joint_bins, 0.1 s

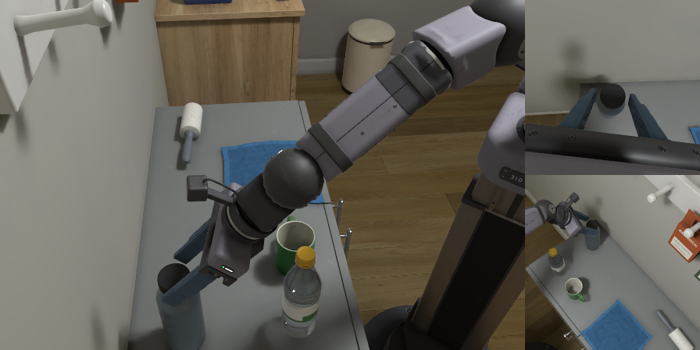R joints 28 52 69 -36 33 59, 613 -387 188, 29 -52 -81, -87 -49 0, 65. Torso joints 861. Camera 885 -46 801, -59 -41 -69, -57 82 0

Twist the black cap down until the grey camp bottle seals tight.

133 125 134 151 116 88 129 128
